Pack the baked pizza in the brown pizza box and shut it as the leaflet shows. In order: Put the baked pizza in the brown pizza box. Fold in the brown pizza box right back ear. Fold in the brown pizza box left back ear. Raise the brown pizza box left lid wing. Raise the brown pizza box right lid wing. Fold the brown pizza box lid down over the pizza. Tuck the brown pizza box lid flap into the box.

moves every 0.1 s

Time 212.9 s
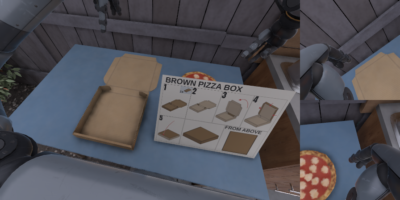C556 R596579356449585484573552545096t517487622i529606623m506607625r487540567e620521261 L468551370500600500480500402096t517513622i529394623m506393625r487460567e397552304 E512556

R499500494491515502500
R499500494493513502500
R499499495494510501500
R499499496495507501500
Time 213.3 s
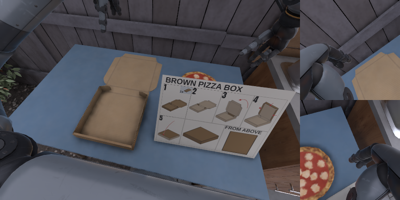C556 R595578354444581485578558525096t517487622i529606623m506607625r487540567e619521263 L468551370500600500480500402096t517513622i529394623m506393625r487460567e397552304 E512556

R499500497497505500500
R499500499498503500500
hold
R500499500
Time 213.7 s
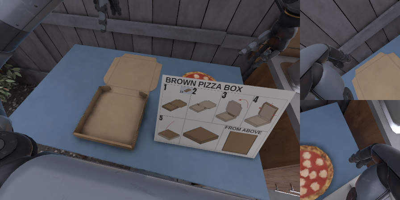C556 R595578353443581485578559520096t517487622i529606623m506607625r487540567e618521264 L468551370500600500480500402096t517513622i529394623m506393625r487460567e398552304 E512556

hold
hold
R501507502t500502501i500498501m500498500 L515512499502509496500t500498501i500502501m500502500
R501514504t500507502i499493501m500492500 L530523499505518493500t500493502i499507501m500508500
